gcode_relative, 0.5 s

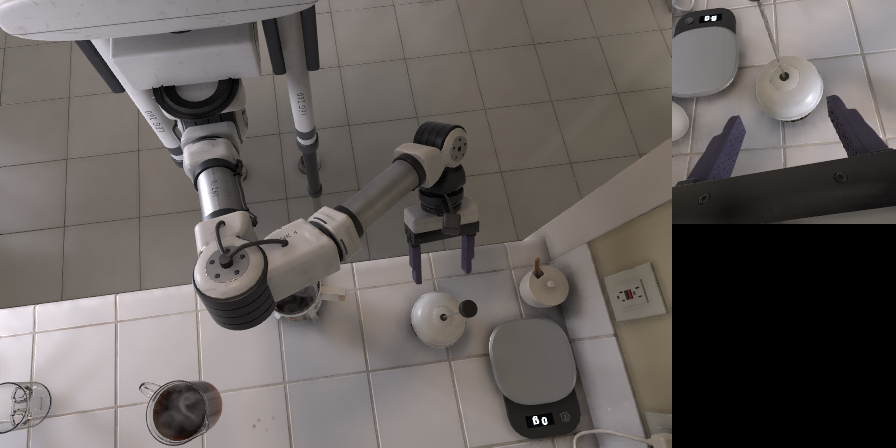R 546 357 126, 72 1 -69, 9 -99 7, 79. Camera 685 155 924, -29 4 -96, 13 99 0

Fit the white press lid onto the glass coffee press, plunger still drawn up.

G91 G1 X39.9 Y-0.7 Z-21.4 A0.0 B0.0 C0.0 S30.5
